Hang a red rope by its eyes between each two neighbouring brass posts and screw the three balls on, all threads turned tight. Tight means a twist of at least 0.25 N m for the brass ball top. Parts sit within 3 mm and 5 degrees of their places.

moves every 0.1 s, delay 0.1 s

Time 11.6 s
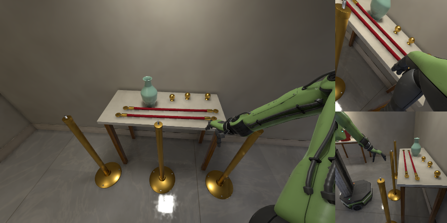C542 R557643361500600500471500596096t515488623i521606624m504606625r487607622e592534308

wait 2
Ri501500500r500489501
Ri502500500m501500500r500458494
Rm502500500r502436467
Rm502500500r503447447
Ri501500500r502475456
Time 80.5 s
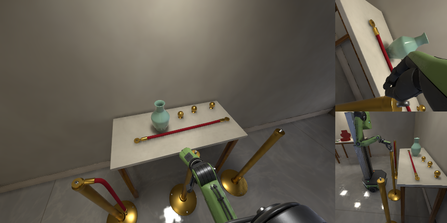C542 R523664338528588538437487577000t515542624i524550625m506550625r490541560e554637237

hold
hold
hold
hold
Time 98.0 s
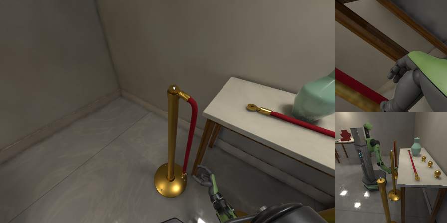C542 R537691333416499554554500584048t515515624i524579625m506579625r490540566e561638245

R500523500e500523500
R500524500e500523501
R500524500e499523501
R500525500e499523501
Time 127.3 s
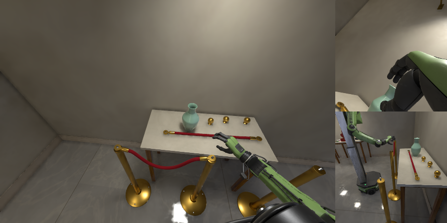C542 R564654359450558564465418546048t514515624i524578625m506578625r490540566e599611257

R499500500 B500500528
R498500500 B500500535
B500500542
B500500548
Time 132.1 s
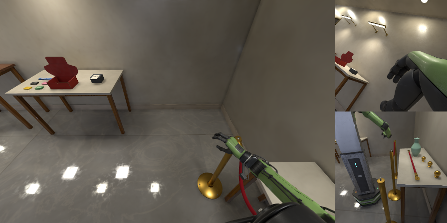C542 R564654359449557565465418545048t514515624i524578625m506578625r490540566e598611257

B430500500
B434500500
B439500501
B444500501
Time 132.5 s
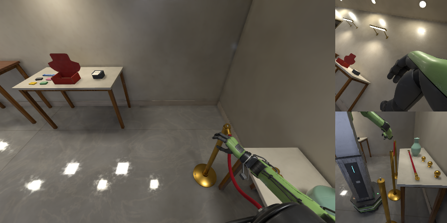C542 R564654359449557565465418545048t514515624i524578625m506578625r490540566e598611258

B450500501
B457500500
B464500500
B472500500
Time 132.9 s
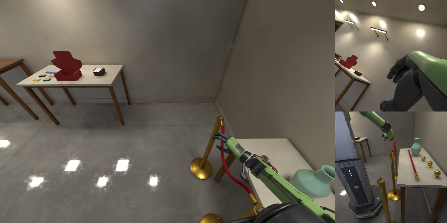C542 R564654359449557565465418545048t514515624i524578625m506578625r490540566e599611256

B481500500
B490500500
B497500498
B500500491
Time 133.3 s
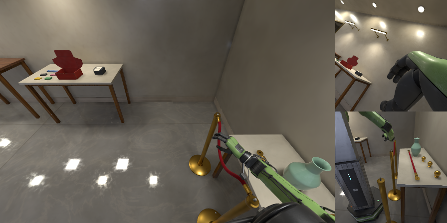C542 R564654359449557565465418545048t514515624i524578625m506578625r490540566e598611258

B501500481
B501500469
B500500459
R501500499 B500500449
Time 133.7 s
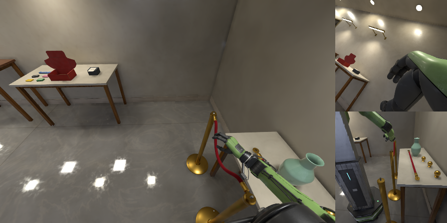C542 R565655359450557565465418545048t514515624i524578625m506578625r490540566e599611257

B500500442
R501500500 B500500434
B500500428
B500500423
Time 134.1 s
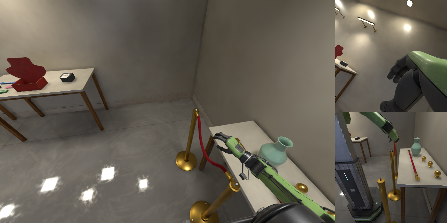C542 R565655359449557565465418545048t514515624i524578625m506578625r490540566e599611257

B500500420
B500500417
R500500500 B500500416
B500500416
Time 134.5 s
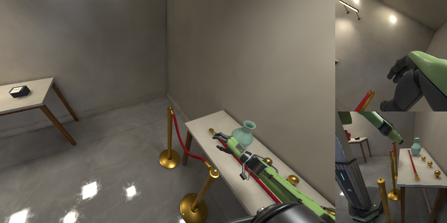C542 R565655359449557565465418545048t514515624i524578625m506578625r490540566e600611254

B500500417
B500500420
B500500425
B500500431
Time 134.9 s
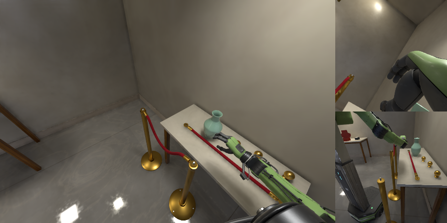C542 R565655359449557565465418545048t514515624i524578625m506578625r490540566e598611257

R499500500 B500500438
B500500446
R499500500 B500500456
B500500465
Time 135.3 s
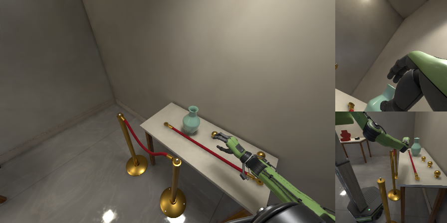C542 R565655359449557565465418545048t514515624i524578625m506578625r490540566e598611257

R498500500 B500500475
B500500485
R498499501
hold
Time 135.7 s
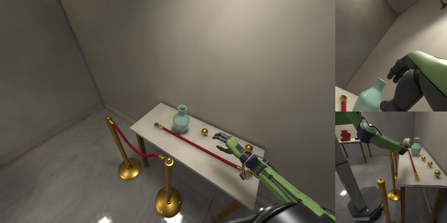C542 R565655359449557565465418545048t514515624i524578625m506578625r490540566e598611257

hold
hold
hold
R510510498494503497500
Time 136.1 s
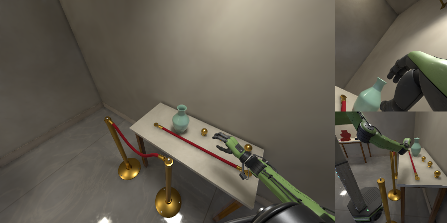C542 R564654359450557565465418545048t514515624i524578625m506578625r490540566e598611257

R521520496487507494500
R529528495483511492500
R532531495481514491500
R533533495480517491500
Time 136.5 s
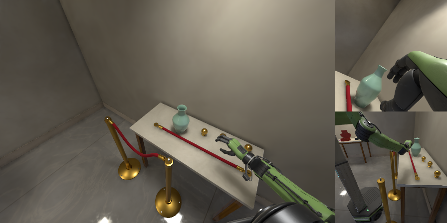C542 R572662358459570559464428559048t514515624i524578625m506578625r490540566e601608256

R533531495481519491500
R531531495483521492500
R530530495484522493500
R528529495486523494500
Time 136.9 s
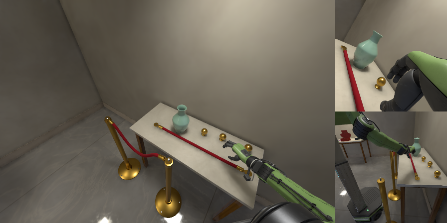C542 R586676355483587545476451584048t514515624i524578625m506578625r490540566e604605254

R526526496487524494500
R525525497488525495500
R524524497489526496500
R524524497489527497500
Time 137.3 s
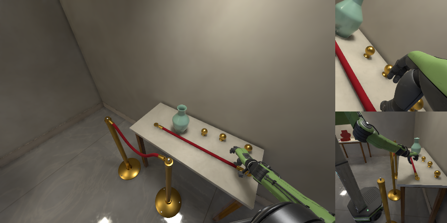C542 R600689352505596528508472596048t514515624i524578625m506578625r490540566e599611254

R522522498490526498500
R520520498491524499500
R518517498492522500500
R515514499494518500500
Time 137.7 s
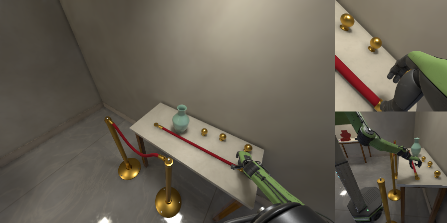C542 R608697350513598513538483591048t514515624i524578625m506578625r490540566e593617258

R512510500495513500500
R507505500497507500500
R503501500
hold
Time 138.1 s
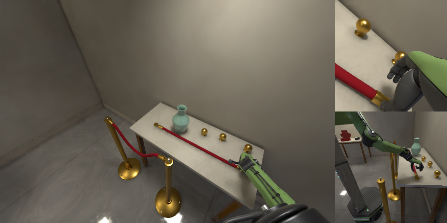C542 R613702350514599503555490583048t514515624i524578625m506578625r490540566e588620263

hold
R500499500500500500500
hold
R501504499t501502500i500499500m500499500
R501512497500500501500t501508500i500496500m500496499r500500499
R501518496499500502500t500502500i500499500m500499500r500500501
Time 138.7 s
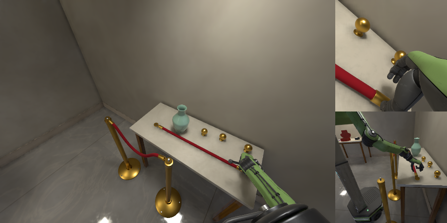C542 R613702350514599503556490582047t515516624i524578625m506578625r490540566e588620263

R500519497t501509499i500496500m500495499r500500499
R500517499499500501500t500499500i500500501m500501500r500500501
R500514500499500501500t500506500i500496500m500497500r500500499
R500510501t499496501i500500501m500501501r500500501
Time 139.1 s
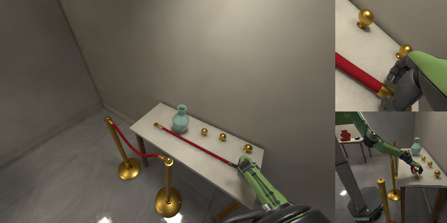C542 R614710348512599501556492583037t516523624i524575625m506574625r490540565e583623267

Ri500500499
Ri500501500
Rt500498500
hold
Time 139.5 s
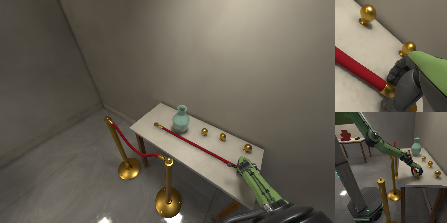C542 R614712349511599501556493583040t515519624i524575625m506575626r490540566e581624269

hold
hold
R501500499
hold
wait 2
